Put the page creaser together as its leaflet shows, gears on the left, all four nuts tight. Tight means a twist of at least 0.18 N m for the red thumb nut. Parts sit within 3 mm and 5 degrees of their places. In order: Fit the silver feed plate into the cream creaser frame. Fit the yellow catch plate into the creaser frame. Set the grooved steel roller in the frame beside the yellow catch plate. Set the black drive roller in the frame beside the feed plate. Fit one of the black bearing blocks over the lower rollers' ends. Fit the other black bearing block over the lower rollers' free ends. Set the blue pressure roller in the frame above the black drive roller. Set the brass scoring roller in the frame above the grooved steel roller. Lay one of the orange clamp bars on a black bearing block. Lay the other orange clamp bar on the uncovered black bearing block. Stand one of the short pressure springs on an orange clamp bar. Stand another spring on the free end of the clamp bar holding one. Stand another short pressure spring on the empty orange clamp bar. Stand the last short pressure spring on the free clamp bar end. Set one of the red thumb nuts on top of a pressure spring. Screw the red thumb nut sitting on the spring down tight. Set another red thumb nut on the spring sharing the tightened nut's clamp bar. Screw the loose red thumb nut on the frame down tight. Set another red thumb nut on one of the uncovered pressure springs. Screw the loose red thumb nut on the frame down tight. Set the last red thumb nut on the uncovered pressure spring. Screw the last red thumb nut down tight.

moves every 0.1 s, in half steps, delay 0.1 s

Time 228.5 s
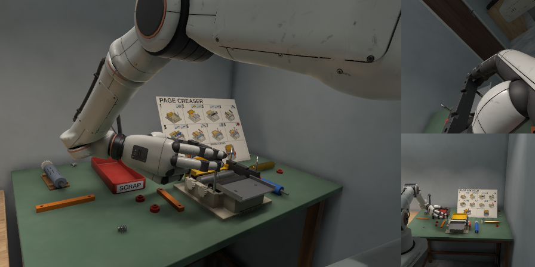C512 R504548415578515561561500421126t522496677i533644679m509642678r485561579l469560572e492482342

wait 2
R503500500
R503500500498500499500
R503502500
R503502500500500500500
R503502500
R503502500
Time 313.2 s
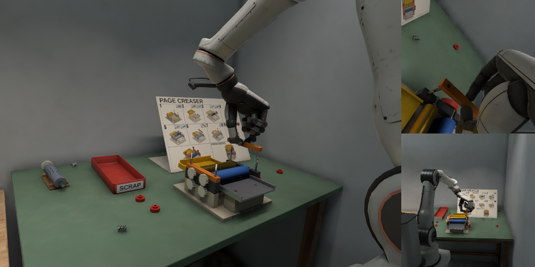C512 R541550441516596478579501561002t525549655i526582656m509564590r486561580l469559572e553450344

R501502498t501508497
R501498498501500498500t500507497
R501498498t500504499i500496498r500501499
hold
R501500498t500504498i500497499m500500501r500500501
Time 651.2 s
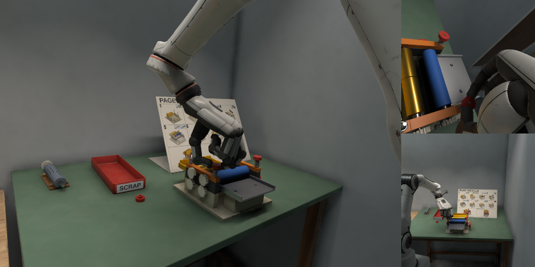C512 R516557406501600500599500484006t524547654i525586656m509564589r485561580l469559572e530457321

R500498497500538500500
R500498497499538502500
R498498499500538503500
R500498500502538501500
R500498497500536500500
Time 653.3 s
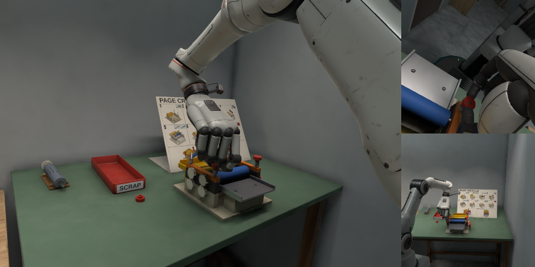C512 R516558406501600500556500417007t522547653i525586655m509564589r485561580l469559572e531468337

hold
R501498498502514501500
R500498500502526501500
R500498500500520500500
hold
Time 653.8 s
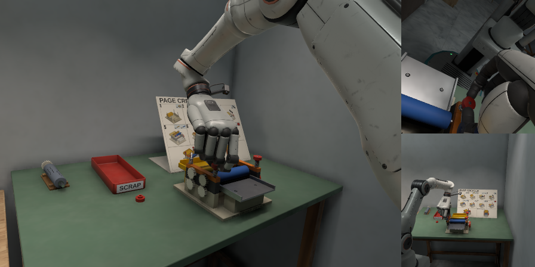C512 R516558406501600500545500411007t522547653i525586655m509564589r485561580l469559572e532469339

Rt509518491i503484493
hold
hold
R501498498502512501500
R501498498500520500500
R501498498500516500500
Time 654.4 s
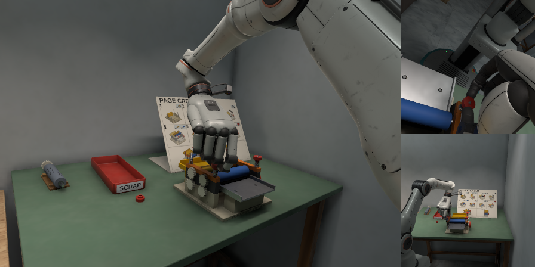C512 R516558406501600500542500409007t523547653i526586655m509564589r485561580l469559572e532470339

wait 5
R500496497
hold
hold
R501496498500510500500
R501496498500514500500
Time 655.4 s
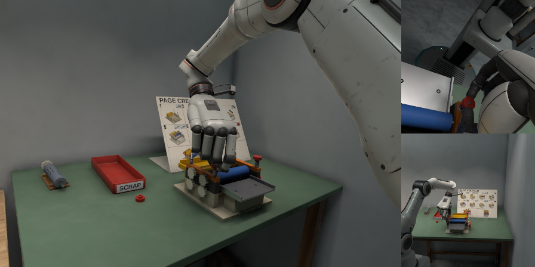C512 R516558406501600500535500406007t523547653i526585655m509564589r485561580l469559572e533470340

R500496500502510501500
R501496498502506501500t509519491i502485493
hold
hold
R501496498500510500500
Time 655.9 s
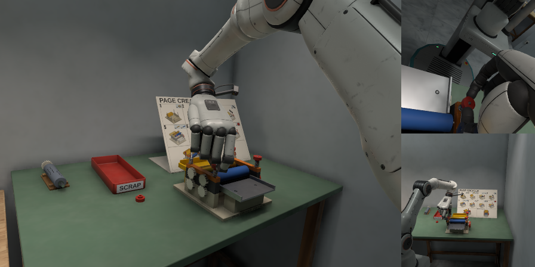C512 R516558406501600500529500404007t523547653i526585656m509564589r485561580l469559572e533470340

R501496498500516500500
hold
hold
R501498498502504501500
hold
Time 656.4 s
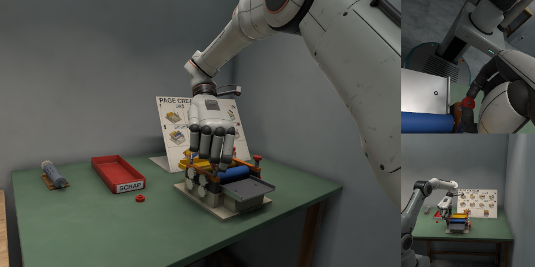C512 R516558406501600500524499403007t523547654i525585656m509564589r485561580l469559572e534471341

Rt505510496i501492497
Rt501500500i500499500
Rt500499500i500501500
Rt501499500i500501500
R498498499t501499500i500502500
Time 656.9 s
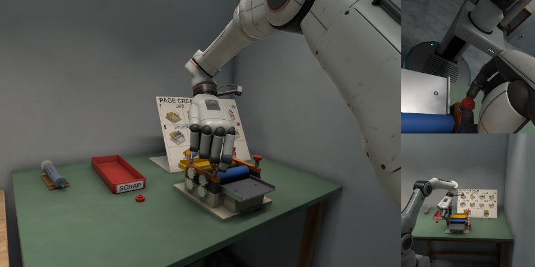C512 R516558406501600500522500403010t522544654i525587656m509564589r485561580l469559572e534470341

Rt501498500i500502500
Rt501494501i499506500m500498506r500497504l501498504
Rt501495500i498507500m500497510r501495505l500498504
Rt501497500i499504500m500497511r500498508l501498508
Rt501500500m500500509r500499505l501498506
Rm499501506r500499505l500500505
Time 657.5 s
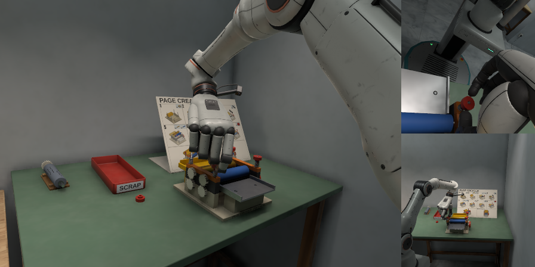C512 R515557406501600500522500402018t523539654i524595656m509561598r486557585l469557577e534471341

Rm499501504r500500503l500500502
Rr500500503l501500503
Rr500500503l501500502
Rm500500501r500500503l501500502
R501494498l500499501
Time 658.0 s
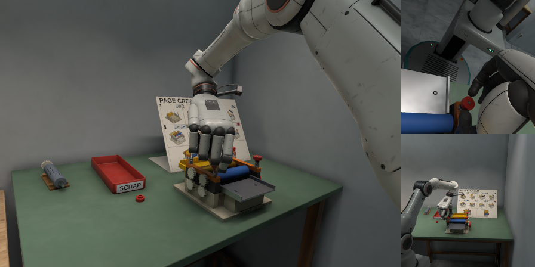C512 R515557406501600500522500402017t524539655i524594656m508562605r486556592l470556583e534471341

R501484498r500501501
R498470499500496500500
R496458499501492498500
R486464499502484497500
R476478499502472494500
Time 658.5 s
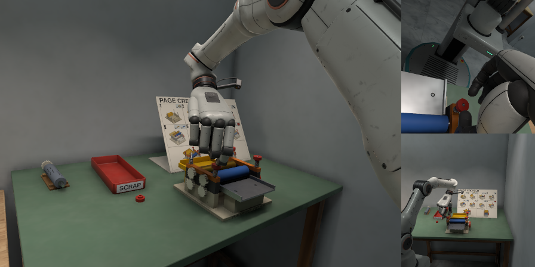C512 R515552406501600501525500403017t524539655i524594656m509561605r486557594l469555584e534469340

R468490498501464493500t500498500i500501500
R467494497503462492500
R468496498503464492500i500501500
R468496498505464494500
R468500498505464494500
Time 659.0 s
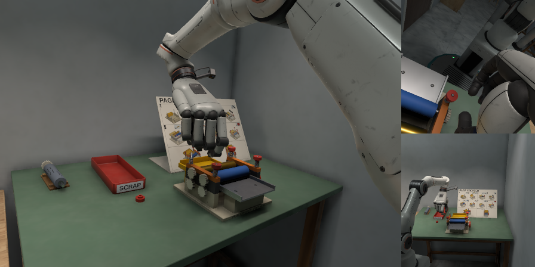C512 R507548406505600504554500416020t524538655i524595656m508562605r486557594l469555584e526470337

R467500497505464494500
R467502497506464495500
R467504497506464495500
R468504498506464495500
R468508498507464498500
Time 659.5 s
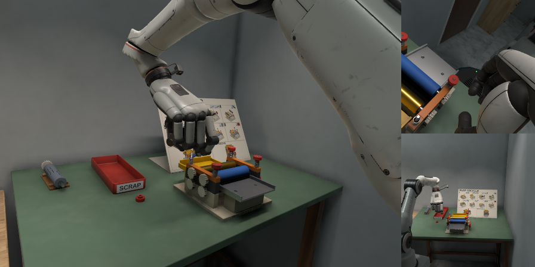C512 R497549406508599511580500439020t524538655i524596656m508562605r486557594l469555584e520468331

R468510498508464499500
R468514498507464498500
R468518498507464498500
R470522497508464499500
R471524498508464499500
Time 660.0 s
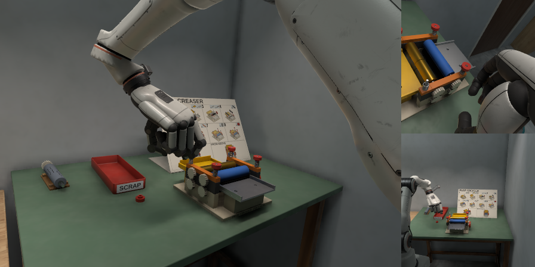C512 R488553407506598519596500471020t524538655i524596656m508562605r486557594l469555584e516465324

R471526498507464501500
R471534498507464501500
R473536499509466502500
R471542498509464502500
R473546499508464503500
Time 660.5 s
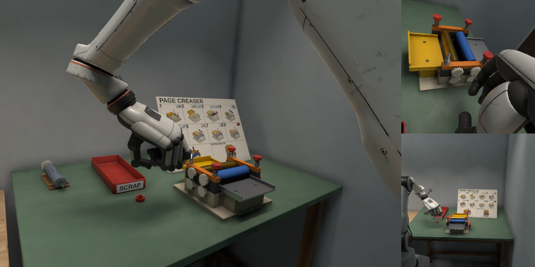C512 R479561408500597526600499502020t524538655i524596656m508562605r486557594l469555584e515462317

R476550499508464503500
R477552500508466503500
R480548500506470502500
R487536500505478504500
R496520499503488502500
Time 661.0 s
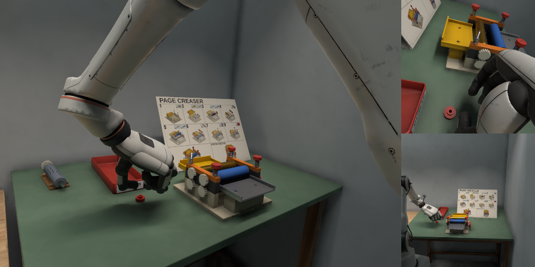C512 R470576408488595530593499537020t524537655i524596656m508562605r486557594l469555584e514461314

R501506498502496501500
hold
hold
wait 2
R504496501
hold
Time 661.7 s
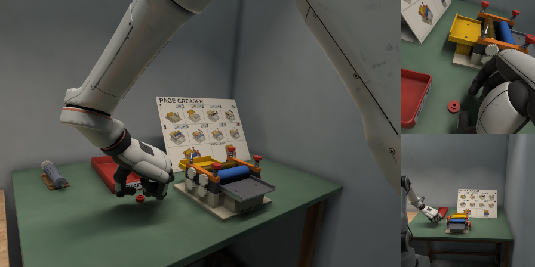C512 R469579408486594531590500543020t524538655i524596656m508562605r486557594l469555584e514461314

hold
R503498500
hold
R502500501
R497512510
R490524520500498500500
R490526520
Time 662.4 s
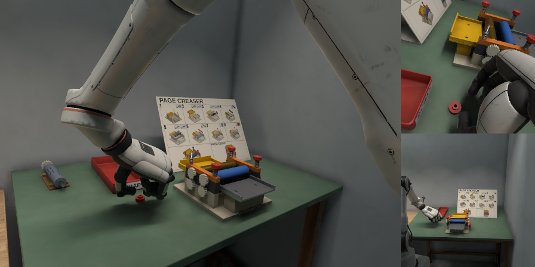C512 R469580409486594531591500542020t524538655i524596656m508562605r486557594l469555584e513462315

R495518514
R497514508
R498510506
R500506503
hold
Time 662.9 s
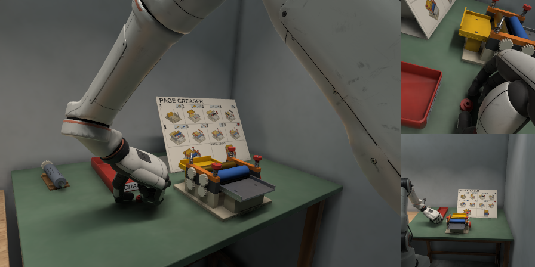C512 R466586413486594531590500543020t524538655i524596656m508562605r486557594l469555584e510466319

hold
hold
hold
R501498498
hold
R501498498
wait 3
R501500498
hold
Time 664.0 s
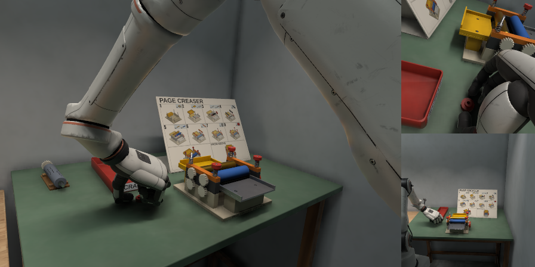C512 R466586413485594531590500543020t524538655i524596656m508562605r486557594l469555584e510466319

R503502500
hold
R503500500
R501500498t500506500i500495500
hold
hold
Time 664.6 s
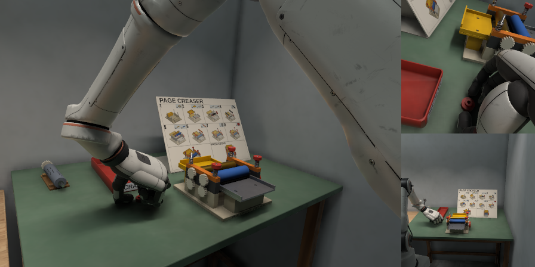C512 R466587413485594531590500543018t524539654i524595656m508562605r486557594l469555584e510466319

R503500500i500495500
hold
Ri500495500
Rt500502500i500495500
Rt500503500
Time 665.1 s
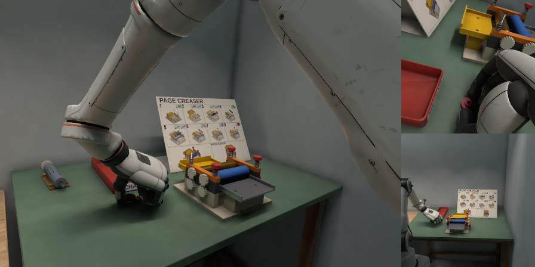C512 R466587413485594531590500543010t524544654i525589656m509561605r486557594l469555584e510466319

Rt500499500i500499500
Rt500501499i500498499m500500499r500500499l501500499
Rt501503499i501496498m500500496r500500496l501501497
Rt501505498i501495497m500500495l501501496
Ri501496498m500500495r500500496l501501496
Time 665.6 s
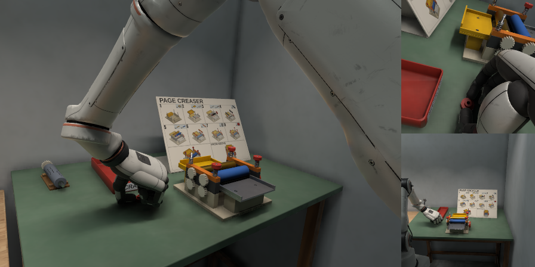C512 R466587413485594531590500543008t525544654i525586656m509561602r486557591l470556582e510466319

Rt500505499i500496499m500500495r500500496l501501496
Rt500503500i500498500m500500496r500500496
Rt500502500m500500496r500501496l500501497
Rm500501497l500501497
R503494500t500503499i501496499m500501497r500501497
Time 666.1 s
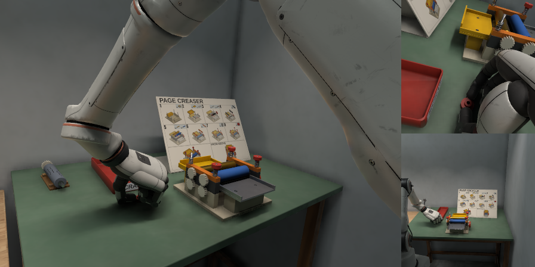C512 R466587413485594531590500543007t525545654i525586656m509562595r486558585l470557577e510466319

R503486500t500504499m500501497r499501497l500501498
R504472495t500503499m500501497l500501498
R506456492t500502499i500498499m500501499r499502499l500500499
R515436497500494497500m500500501r500501500l501499501
R531418506497486490500m500499502r500501501
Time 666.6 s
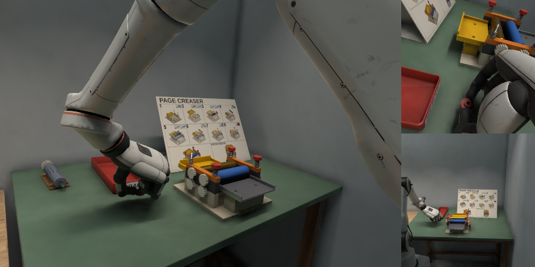C512 R467580412485594531590500544009t525544654i525586657m509563591r485559582l469558574e512464317

R547412514495482484500t500503499m500499502
R561416522495482481500i501497499m500500501
R572424528496486479500t500504499m500501499r500501499l500501499
R578436530494488478500i501496498m500501497r500501498l500501498
R584446532494490478500t500505498i500495498r500501497
